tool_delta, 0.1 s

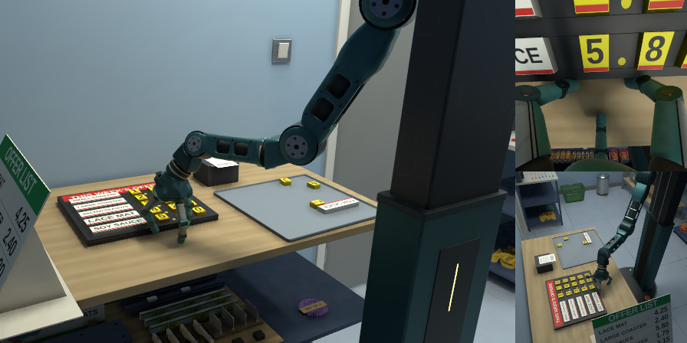R -189 581 1212, 1 100 -1, 100 -1 1, 78, tips 0 -45 147, 42 24 152, -41 24 153. Base. Camera 1377, 2 32 95, 100 -5 0

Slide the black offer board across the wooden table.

R521482502501501501526t500479501i515509499m500500500 B500500500
